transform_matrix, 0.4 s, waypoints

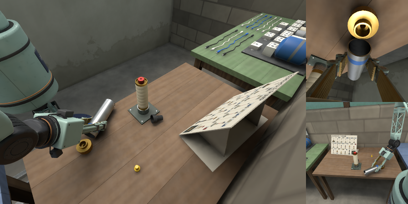R 181 -447 45, 55 34 -77, -53 85 0, 59. Camera 136 -888 584, 44 50 -74, 75 -67 0
matrix: -0.647 -0.532 0.547 0.181 -0.409 0.847 0.339 -0.447 -0.644 -0.004 -0.765 0.045; gripper: 0.059

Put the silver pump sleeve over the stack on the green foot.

matrix: -0.880 -0.414 0.232 0.195 -0.374 0.906 0.197 -0.451 -0.292 0.087 -0.952 0.206; gripper: 0.049
